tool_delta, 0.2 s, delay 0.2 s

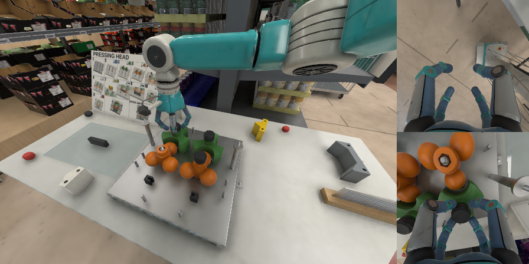R -80 281 341, 0 100 0, -17 0 99, 37, tips 0 -25 122, 25 0 122, 0 26 122, -27 0 122. L -464 208 -84, 0 100 1, 39 -1 92, 54, tips 0 34 123, 33 0 123, 0 -34 123, -33 0 123. Base. Head -25 42. Camera 1222, 0 67 74, 100 0 0

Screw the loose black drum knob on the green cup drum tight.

R500500500500500396501t500500500m500500501r501500500 L500500500500500500501t500499500i500500500m500500500r500500500 B500500500 E500500
